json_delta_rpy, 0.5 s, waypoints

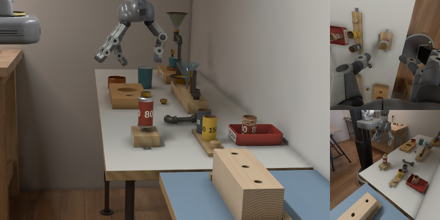R 448 -251 1086, 10 -10 -99, -99 7 -10, 79, tips 0 -52 176, 30 122 159, 0 50 178, -30 125 157. Camera 56 -1859 1330, 28 93 -24, 96 -28 3

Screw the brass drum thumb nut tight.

{"arm": {"position": {"x": -14.0, "y": 8.4, "z": 22.5}, "rotation": {"roll": -5.2, "pitch": -4.0, "yaw": 17.2}, "thumb": {"thumb_x": 0.0, "thumb_y": 0.3, "thumb_z": -0.2}, "index": {"index_x": 0.0, "index_y": 4.2, "index_z": -4.2}, "middle": {"middle_x": 0.0, "middle_y": -0.1, "middle_z": 0.2}, "ring": {"ring_x": 0.0, "ring_y": -0.3, "ring_z": 0.5}}}
